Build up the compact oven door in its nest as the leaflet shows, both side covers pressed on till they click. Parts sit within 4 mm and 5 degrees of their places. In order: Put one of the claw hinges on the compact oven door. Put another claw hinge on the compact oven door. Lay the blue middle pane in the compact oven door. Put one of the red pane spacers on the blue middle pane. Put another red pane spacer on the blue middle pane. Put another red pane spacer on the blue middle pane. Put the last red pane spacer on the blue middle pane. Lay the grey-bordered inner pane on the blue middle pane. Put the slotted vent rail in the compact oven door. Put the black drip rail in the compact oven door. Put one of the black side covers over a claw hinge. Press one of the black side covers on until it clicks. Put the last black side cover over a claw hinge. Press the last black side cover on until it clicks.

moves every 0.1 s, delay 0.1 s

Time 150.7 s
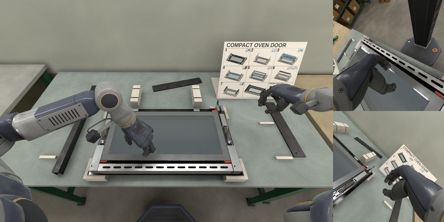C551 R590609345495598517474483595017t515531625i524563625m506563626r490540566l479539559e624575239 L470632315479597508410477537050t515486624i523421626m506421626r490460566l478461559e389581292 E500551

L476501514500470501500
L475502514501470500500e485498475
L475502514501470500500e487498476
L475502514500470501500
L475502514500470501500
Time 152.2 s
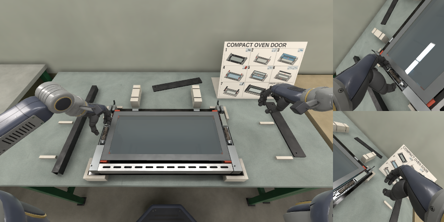C551 R590609345495598517474483595017t515531625i524563625m506563626r490540566l479539559e624575239 L428632338497597476485475404050t515486624i523421626m506421626r490460566l478461559e376582265 E500551

L475498513500469500500e501496506
L475498513500470501500e501497507
L475498513500470500500e503500509
L475497512500469500500e503499510
L475498512499469500500e503498512
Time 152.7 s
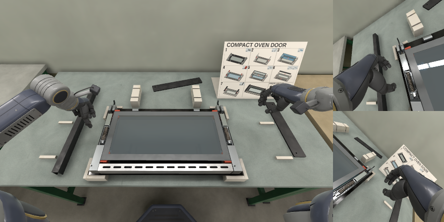C551 R590609345495598517474483595017t515531625i524563625m506563626r490540566l479539559e624575239 L416631345510597477535475410050t515486624i523421626m506421626r490460566l478461559e376580267 E500551

L476498512499470500500e504498514
L475497512500470500500e505499514
L475497512500469500500e505498514
L475498512500469500500e506498516
L475497512500470501500e507498517
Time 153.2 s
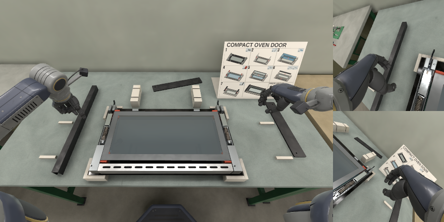C551 R590609345496598517474483595017t515531625i524563625m506563626r490540566l479539559e624575239 L401630353523597487582474450050t515486624i523421626m506421626r490460566l478461559e379579275 E500551

L476499512500470501500e508498518
L477506512500471500500e510501519
L480516510500474500500e510506515
L488528505500484500500e509512510
L495536501500494500500e507517503
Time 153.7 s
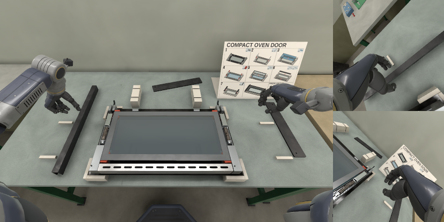C551 R590609345496598517474483595017t515531625i524563625m506563626r490540566l479539559e624575239 L389635360526597499597474498050t515486624i523421626m506421626r490460566l478461559e383582283 E500551

L499532499e506515501
L500521499e504510500
L500510499
hold
hold
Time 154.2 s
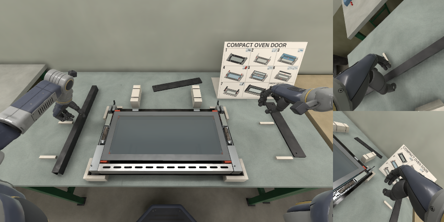C551 R590609345496598517474483595017t515531625i524563625m506563626r490540566l479539559e625575239 L389647360526597500597474500050t515486624i523421626m506421626r490460566l478461559e385587283 E500551

L500499499
L500500499t500496501i500504500m500505500
L499506498500499500500t500495501i500505500
L499513497t500495500i500506500m500505500
L500514498t500495500i500506500m500505500
L500510498t500495500i500506500m500505500
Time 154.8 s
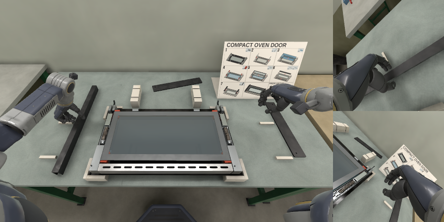C551 R590609345495598517474483595017t515531625i524563625m506563626r490540566l479539559e624575239 L388651360526597500597474501040t515481625i523427626m506426626r490460566l478461559e385588283 E500551

L500505499t500496500i500506500m500505500
Lt500495500i500506500m500505500
Lt500495500i500506500m500505500
Lt500495500i500501500m500506500
Lt500499500m500506500
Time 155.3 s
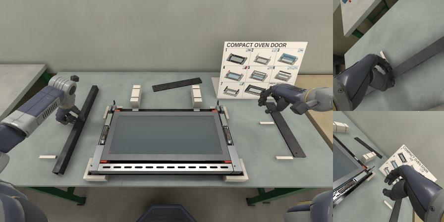C551 R590609345496598517474483595017t515531625i524563625m506563626r490540566l479539559e624575239 L388653359526597500597474501026t515475625i524435626m506434626r490460566l478461559e386590282 E500551

Lt500497499i500503499m500501499
Lt501486496i499508498m500505497r500500499l501500499
Lt502475492i499513496m500509495r500500497l501500497
Lt503470489i498515495m500513494
Lt503472490i498515495r500500497
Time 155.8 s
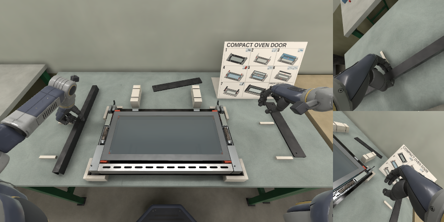C551 R590609345495598517474483595017t515531625i524563625m506563626r490540566l479539559e624575239 L388653359526597500597474501021t515472624i524436625m507436625r491460563l479461557e386590282 E500551

Lr500500497l500500498
Li497516495l500500498
L500498499r499500497l500499498
L500490499r499500497l501499498
L500480499
